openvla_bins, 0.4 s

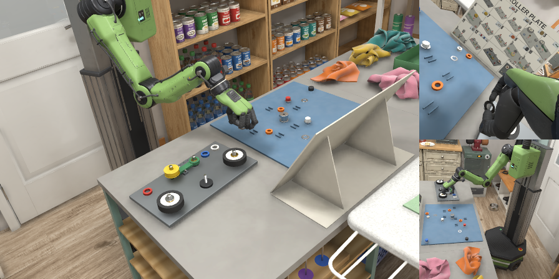R 105 -35 1280, 11 83 54, 77 27 -58, 11, tips 18 28 107, 18 64 109, 6 44 67, -10 42 59. Base. Camera 760, -12 -83 -54

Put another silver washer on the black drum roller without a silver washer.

94 158 88 134 169 153 19 128 128 128 128 128 128 128 128 128 128 128 128 128 128 128
